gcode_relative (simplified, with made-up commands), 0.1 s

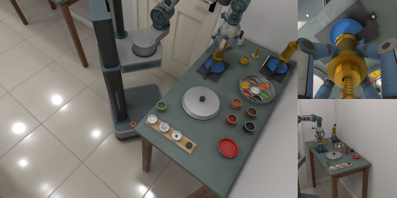R 471 -189 180, 0 0 -100, 72 -70 1, 45, tips 0 -32 156, 32 0 156, 0 33 157, -33 0 157. Base. Camera -151 -918 959, 14 52 -84, 97 -24 2

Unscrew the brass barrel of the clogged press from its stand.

G91 G1 X-0.3 Y0.1 Z0.2 A0.0 B0.1 C13.0 S30.4
